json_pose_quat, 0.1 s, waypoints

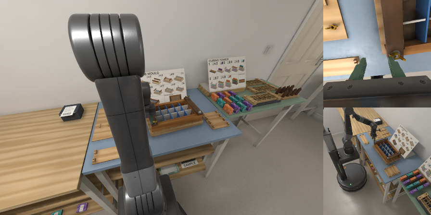R 421 -66 976, 0 0 -100, -3 -100 0, 51. Base. Camera -87 -23 1490, 76 -20 -62, -26 -97 0
{"arm": {"position": [0.421, -0.066, 0.976], "rotation": [0.001, 1.000, -0.015, -0.002], "gripper": 0.051}, "base": [0.000, 0.000, 0.000]}

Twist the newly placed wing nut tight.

{"arm": {"position": [0.443, -0.069, 0.976], "rotation": [0.002, 1.000, -0.013, -0.001], "gripper": 0.050}}
